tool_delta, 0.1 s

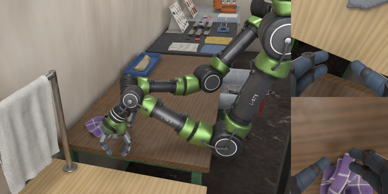R -91 690 1116, -15 99 4, -34 -1 -94, 28, tips 0 -23 146, 12 22 147, -12 21 146. L -126 654 860, 0 100 0, -100 0 -4, 34, tips 0 26 146, 12 -25 147, -12 -25 147. Base. Camera 1585, -1 45 89, 100 3 0

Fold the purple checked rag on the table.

R489518506500498517499t500500500i500500499m500500500 L504505499500500499501t500501500i500500500m500500500 B500500500
